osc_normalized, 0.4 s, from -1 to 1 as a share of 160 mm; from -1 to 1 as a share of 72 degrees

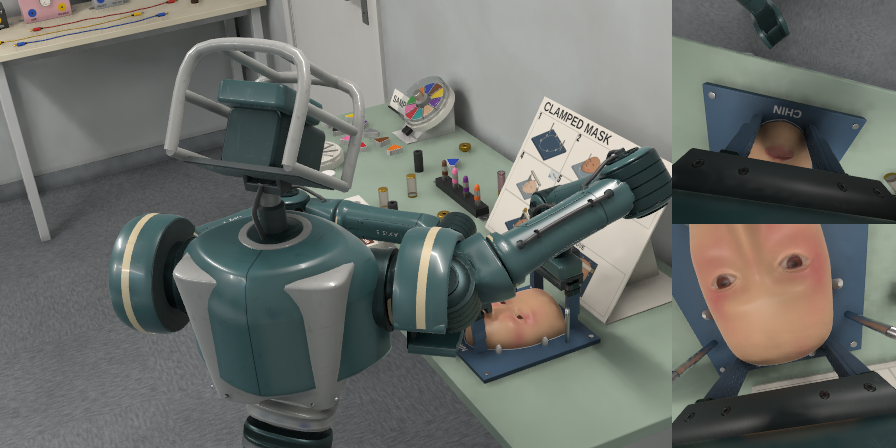R 436 -338 23, 2 -1 -100, 77 64 1, 96. L 326 -204 23, 5 -7 -100, 78 63 0, 61. Base. Camera -1061 -485 1024, 83 30 -47, 29 -95 -11

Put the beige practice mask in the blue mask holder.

[0.000, 0.000, 0.000, -0.002, 0.005, 0.003, -0.89, -0.004, -0.005, -0.003, 0.005, -0.002, 0.006, -0.39, 0.000, 0.000, 0.000]
